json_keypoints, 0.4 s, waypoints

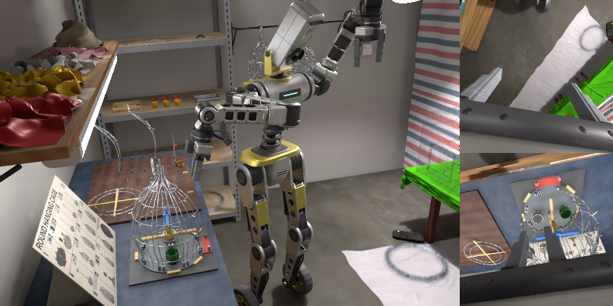R 273 -553 250, -8 -24 -97, 95 -32 0, 27. L 380 134 531, 0 0 -100, 0 100 0, 110. Base. Camera 1295 -1067 791, -78 50 -38, 56 83 -6
{"right": {"points": [283.1, -524.2, 366.2, 250.9, -545.8, 250.2, 295.4, -560.6, 250.1]}, "left": {"points": [379.7, 134.3, 651.1, 379.5, 199.2, 531.1, 379.5, 69.2, 531.2]}, "base": [0.0, 0.0, 0.000]}

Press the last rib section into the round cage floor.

{"right": {"points": [281.8, -525.1, 366.2, 249.5, -546.4, 250.3, 293.9, -561.3, 250.1]}, "left": {"points": [378.6, 134.3, 651.3, 378.7, 199.2, 531.3, 378.6, 69.2, 531.4]}, "base": [-89.7, 9.8, -0.222]}
